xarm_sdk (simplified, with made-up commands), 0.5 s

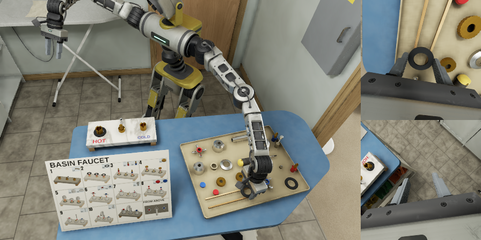R 498 -318 296, 46 12 -88, 24 -97 0, 52. L 348 707 38, 0 0 -100, -53 -85 0, 57. Base. Camera 922 748 1040, -52 -38 -76, -63 77 5
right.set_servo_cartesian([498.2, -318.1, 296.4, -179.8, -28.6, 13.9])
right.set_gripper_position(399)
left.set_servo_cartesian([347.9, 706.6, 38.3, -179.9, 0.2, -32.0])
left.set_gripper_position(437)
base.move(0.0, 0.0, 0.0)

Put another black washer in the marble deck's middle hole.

right.set_servo_cartesian([497.9, -318.6, 296.3, -179.8, -28.6, 13.9])
left.set_servo_cartesian([354.1, 673.1, 138.6, -180.2, 0.2, -30.2])
left.set_gripper_position(369)
